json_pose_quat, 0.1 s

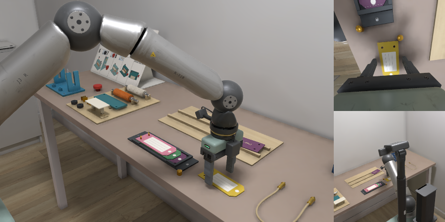R 598 -259 824, 0 0 -100, 100 -6 0, 73. Base. Camera 41 -652 1315, 62 67 -42, 73 -68 0
{"arm": {"position": [0.598, -0.259, 0.824], "rotation": [0.001, -0.728, -0.685, 0.000], "gripper": 0.073}, "base": [0.000, 0.000, 0.000]}

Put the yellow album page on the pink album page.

{"arm": {"position": [0.598, -0.259, 0.814], "rotation": [0.000, -0.729, -0.685, -0.001]}}
